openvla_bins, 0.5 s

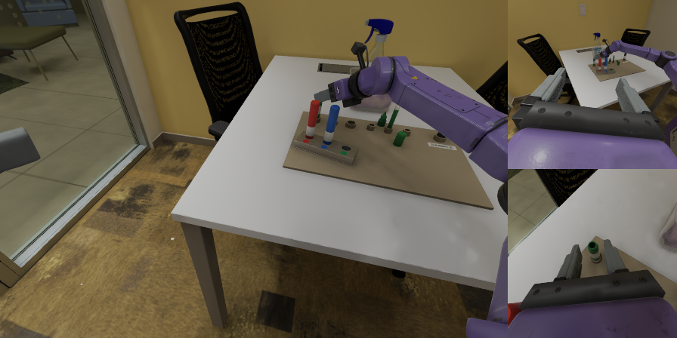R 213 -217 726, -38 -6 92, 89 -30 35, 42. L -227 -45 209, 61 -45 65, 76 55 -34, 94. Base. Camera 1125, 0 -76 -65

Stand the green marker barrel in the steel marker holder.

120 133 151 128 128 128 115 128 128 128 128 128 128 255 128 128 128
